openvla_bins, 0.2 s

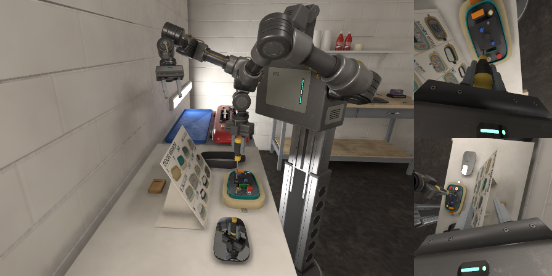R -139 -177 998, 17 97 -17, -95 11 -30, 46. L 132 48 1025, -1 94 34, 80 21 -56, 29. Base. Camera 625, 0 -94 -35

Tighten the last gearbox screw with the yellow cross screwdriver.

128 128 128 128 128 128 107 128 123 127 129 110 122 0 128 128 128
